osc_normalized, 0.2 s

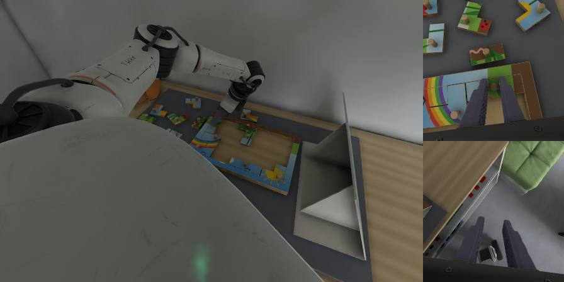R 360 -271 305, 22 -12 -97, -49 -87 0, 34. L 472 551 47, -22 42 -88, 88 48 0, 21. Base. Head 55 47. Camera 116 65 570, 39 56 -73, 82 -57 0

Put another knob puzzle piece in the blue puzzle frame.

[0.000, 0.000, 0.000, 0.000, 0.000, 0.000, 0.47, -0.013, -0.002, 0.094, -0.006, 0.005, -0.007, 0.67, 0.000, 0.000, 0.000, 0.000, 0.000]
